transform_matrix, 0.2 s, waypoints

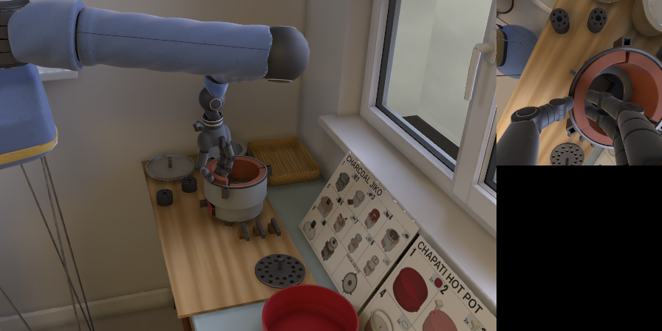R 635 -88 952, 5 6 -100, 99 16 5, 18, tips 0 -21 176, 15 20 179, -15 21 179. Camera -96 -1410 1847, 47 73 -50, 84 -54 1
matrix: -0.164 0.985 0.046 0.635 0.985 0.162 0.055 -0.088 0.047 0.055 -0.997 0.952; gripper: 0.018; thumb: 0.000 -0.021 0.176; index: 0.015 0.020 0.179; middle: -0.015 0.021 0.179

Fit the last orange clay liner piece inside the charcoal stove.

matrix: -0.165 0.985 0.049 0.634 0.985 0.162 0.059 -0.088 0.050 0.058 -0.997 0.954; gripper: 0.023; thumb: 0.000 -0.024 0.176; index: 0.015 0.022 0.178; middle: -0.015 0.023 0.178
